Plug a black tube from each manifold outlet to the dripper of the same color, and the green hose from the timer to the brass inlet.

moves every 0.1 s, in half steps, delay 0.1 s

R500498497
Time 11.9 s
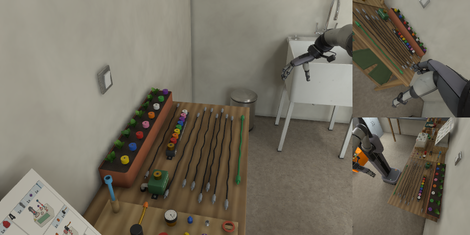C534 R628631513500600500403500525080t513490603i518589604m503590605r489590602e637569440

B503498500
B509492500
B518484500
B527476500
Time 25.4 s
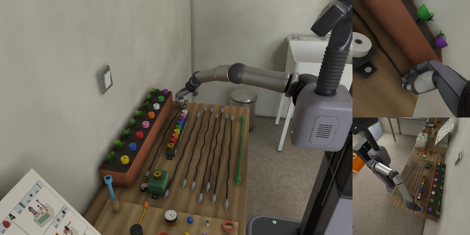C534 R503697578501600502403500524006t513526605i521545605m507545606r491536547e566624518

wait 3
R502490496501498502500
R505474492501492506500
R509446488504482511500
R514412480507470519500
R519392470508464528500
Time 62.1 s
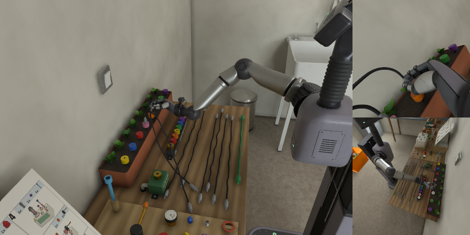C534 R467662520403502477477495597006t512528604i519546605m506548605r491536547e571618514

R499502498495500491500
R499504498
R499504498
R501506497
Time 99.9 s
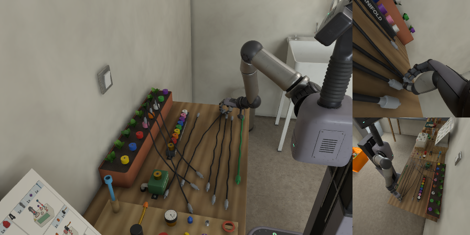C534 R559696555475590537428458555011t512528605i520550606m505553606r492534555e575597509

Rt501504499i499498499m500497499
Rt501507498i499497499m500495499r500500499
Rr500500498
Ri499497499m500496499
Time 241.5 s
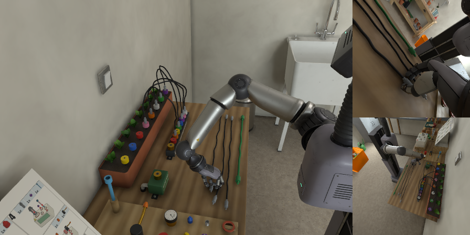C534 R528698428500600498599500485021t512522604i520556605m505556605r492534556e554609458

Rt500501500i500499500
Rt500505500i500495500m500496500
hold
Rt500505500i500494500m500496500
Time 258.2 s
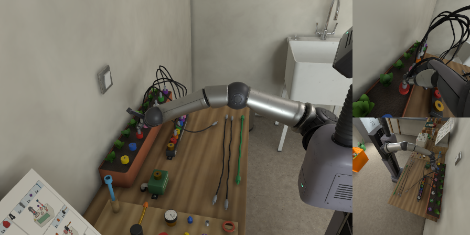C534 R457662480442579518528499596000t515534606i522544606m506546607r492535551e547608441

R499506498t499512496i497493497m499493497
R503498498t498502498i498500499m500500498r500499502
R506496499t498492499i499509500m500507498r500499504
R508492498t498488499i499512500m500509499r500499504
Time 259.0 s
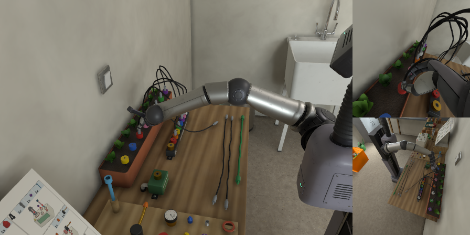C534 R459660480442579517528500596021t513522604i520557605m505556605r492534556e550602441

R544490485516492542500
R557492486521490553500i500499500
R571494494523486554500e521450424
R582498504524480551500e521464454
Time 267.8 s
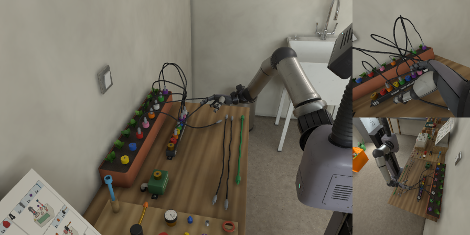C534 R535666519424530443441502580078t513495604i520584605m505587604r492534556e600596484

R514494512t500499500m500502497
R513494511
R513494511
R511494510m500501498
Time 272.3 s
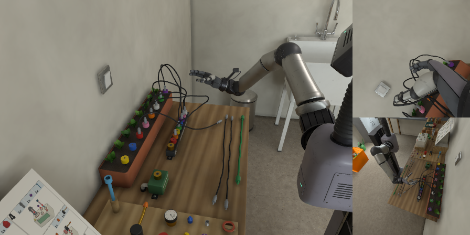C534 R522626521419469449447499585062t513501605i520576605m505577605r492534556e601591481

R533518524534498459500t500511499i500487500m500488500
R538520528540498450500t500512500i500487500m500488500
R541522529543498446500t500513500i500488500m500488500
R541522529543498446500t500511500i500495500m500493500
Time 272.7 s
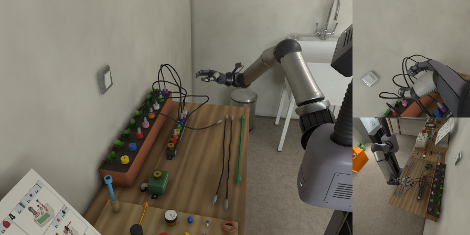C534 R528631526416502446446495584032t513515604i520560605m505562605r492534556e597586477

R540522527543498446500t500503500i500496500m500496500
R540524527541498445500t500503500m500497500
R540526527541498445500t500503500i499498500m500498500
R539530526541496445500t501516496i499492498m500493498r500500498
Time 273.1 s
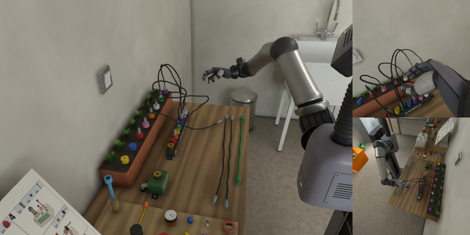C534 R535637531423540450443493582023t513521604i520556605m505557605r492534556e592583473

R538536524541496445500t500504499i500498500m500498500r500500499
R536544521541498445500t500497501i500502501m500501501r500500501
R535552519541498445500r500500501
R533560515540498446500
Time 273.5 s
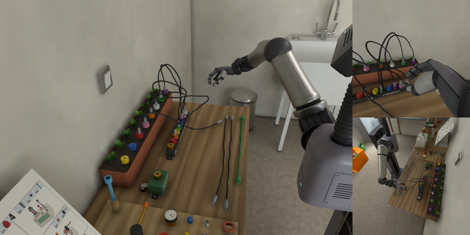C534 R542645535442572462439493579019t513524604i520555606m505556605r492534556e584583469

R531570512538498447500i500501500
R530582508536500448500
R529594501533500450500e451522480
R526602496532500453500
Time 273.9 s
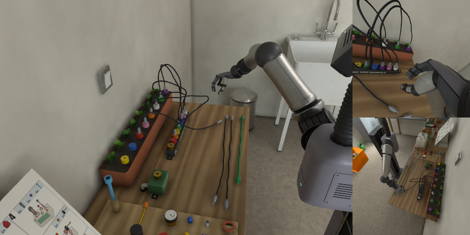C534 R548659538468592479437495577021t513522605i520556606m505556605r492534555e575585465

R522608494530500456500
R521606492527500460500
R519598493523500465500
R516580492520502472500
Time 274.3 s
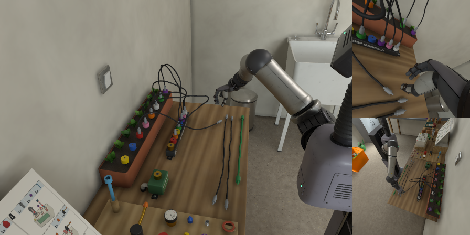C534 R552677538491599494436498577021t513522605i520556606m505556605r492534555e568591463

R512560493515502479500
R507534496509500488500
hold
hold
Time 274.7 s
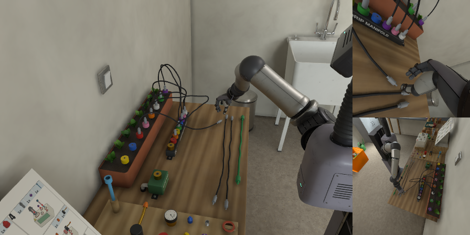C534 R554685537500600501436499577021t513522605i520556606m505556605r492534555e564595463

R501500497502500499500
R501498497
hold
hold
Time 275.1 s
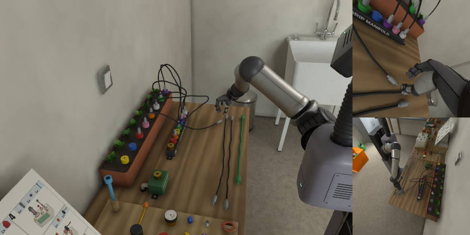C534 R554685537501600502436499577021t513522605i520556606m505556605r492534555e564595463

R494508494
R487518489
R478534483499498498500
R474544480501498497500
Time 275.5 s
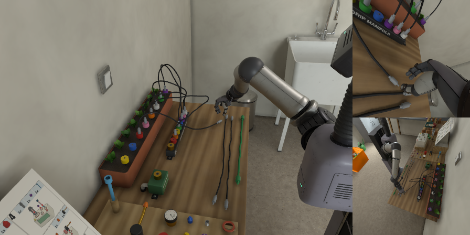C534 R552688536501600501436499577021t513522605i520556606m505556605r492534555e563597463

R478548483501498497500
R486546488
R493538492
R498528497
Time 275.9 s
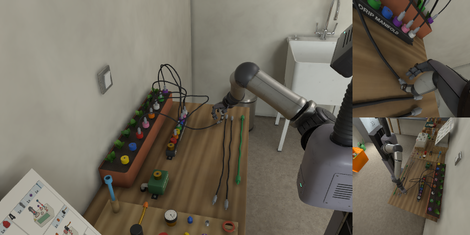C534 R549696534502600502435500576021t513522605i520556606m505556605r492534555e560601463

R501516497
hold
hold
hold
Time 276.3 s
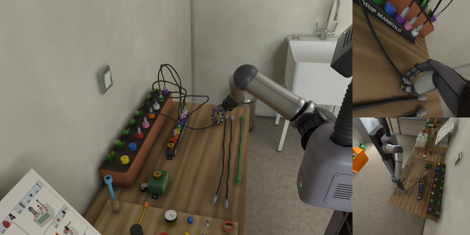C534 R549697534502600502435500576021t513523605i520557606m505556605r492534555e560603464

Rt500505500i500495500m500496500
Rt500506500i500494500m500495500
Rt500506500i500493500m500495500
Rt500506500i500493500m500495500
R501502497t500506500i500492500m500494500
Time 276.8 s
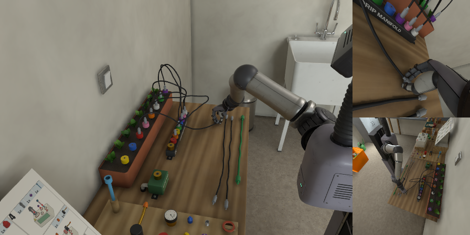C534 R549697534502600502435500576011t513528605i520552606m505551606r492534555e560603464

Rt500500499i500491499m500500499
Rt500506498i499494498m500497498
Rt501516495i498491496m499492496r500500498
Rt502524492i497488495m499488496
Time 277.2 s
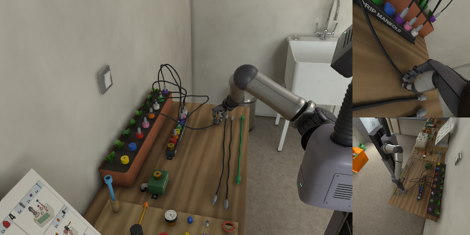C534 R549697534501600502435500576008t512528605i520547606m505550605r492534555e560603464

Rt503525490i497487495m499487495r500500497
hold
Rr500500498
Rr500500498
hold
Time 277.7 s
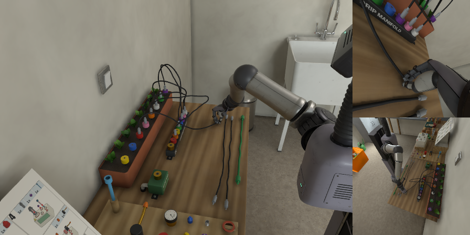C534 R549697534502600502435500576006t512530605i520547606m505549606r492534551e560603464

R501498497r500500498
R500482493498500504500
R501460486496500512500r500501498
R497424472493502523500
R494400459487504533500
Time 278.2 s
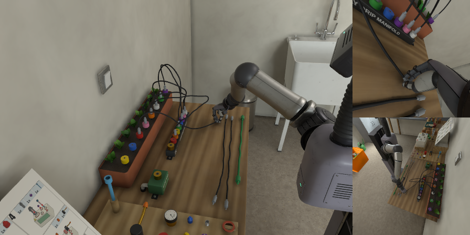C534 R548692532496600500436498576006t512530605i520547606m505549606r492535549e562598463

R488394449482508544500r500501498
R484404442475514552500
R481422437472518554500
R480438435468522556500
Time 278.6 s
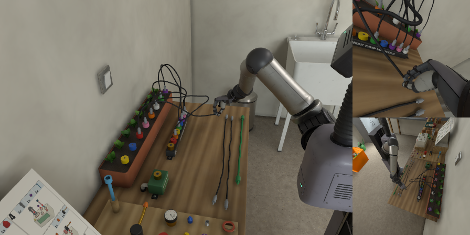C534 R545676523469595490443490581006t512530605i520547606m505549606r492536547e571584459

R476450433467526555500
R473456432466528553500e540464490
R467464429468532552500
R458470427470534551500
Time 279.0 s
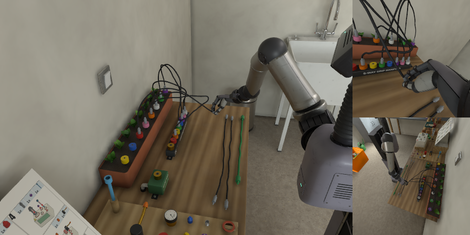C534 R539668512440577481459491591006t512530605i520547606m505549606r492536547e578577457

R447480424474536550500
R438490423477538551500
R423504423485540549500
R414518426491540547500
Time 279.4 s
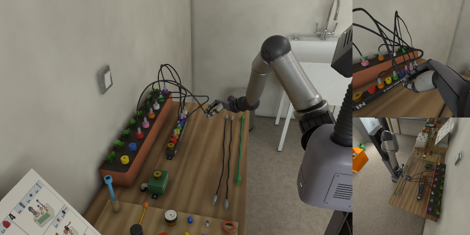C534 R528665500416553487482495598006t512530605i520547606m505549606r492536547e577577455

R402530433496542544500e412562485
R395538442496542544500e406578487
R386542461496538544500
R383546479498534543500
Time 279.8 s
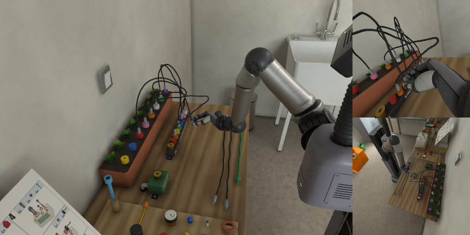C534 R510670491405530507506496600006t512530605i520547606m505549606r492536547e562588453

R392548499501526541500
R412546509507518538500
R441540510510510532500
R468530505511504522500
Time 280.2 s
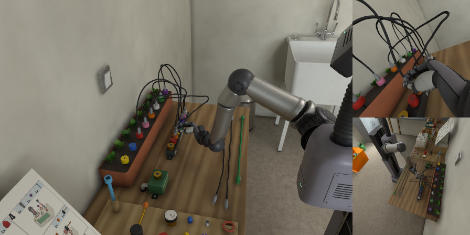C534 R494677492402508520519496598006t512530605i520547606m505549606r492536547e552606454

R487518501508500514500
hold
hold
hold
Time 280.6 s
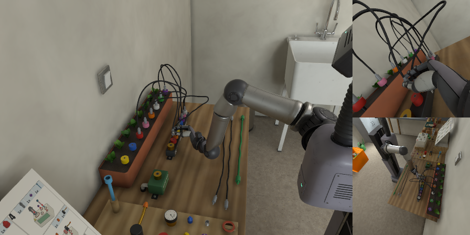C534 R493679492402501520520493598006t513529605i520547606m505548606r492536547e550612454

hold
R497502499
R497502495497498495500
R497504490495496491500
R497504488494494490500
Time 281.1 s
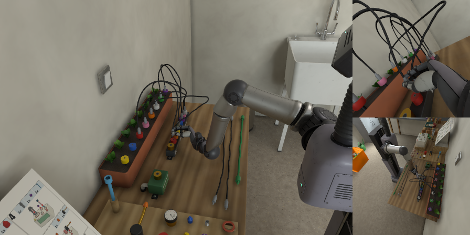C534 R493679492402503520520494598006t513529605i520547606m505548606r492536547e550612454

R499502487494494490500
R502504487
R502508492
R501510495499498498500
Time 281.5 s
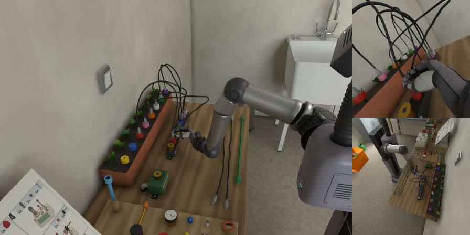C534 R493681490402508517517496598006t513529605i520547606m505549606r492536547e551610454

R501510497
R501510497
R501512497
R500516496
